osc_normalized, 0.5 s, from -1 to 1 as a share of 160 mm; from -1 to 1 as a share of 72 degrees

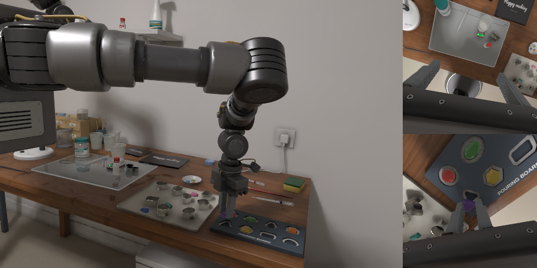R 477 -433 813, 0 1 -100, -36 -93 -1, 22. L 425 201 1161, 25 7 -97, 28 -96 0, 110. Base. Camera -191 -743 1209, 83 51 -22, 54 -84 6

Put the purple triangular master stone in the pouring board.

[0.001, -0.012, -0.007, 0.000, 0.000, 0.000, 0.63, 0.000, 0.000, 0.000, 0.000, 0.000, 0.000, -1.00, 0.000, 0.000, 0.000]
